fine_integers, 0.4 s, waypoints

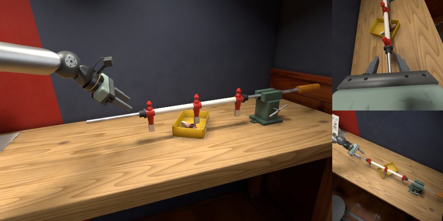R 570 -246 178, 22 -68 -69, -96 -1 -30, 50. Base. Camera -100 -237 383, 92 -20 -35, -24 -97 -7
57018,-24574,17792,17585,-19596,10215,5032,0,0,0

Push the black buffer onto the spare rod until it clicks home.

55947,-21091,23031,17570,-19601,10197,5032,0,-14,-4
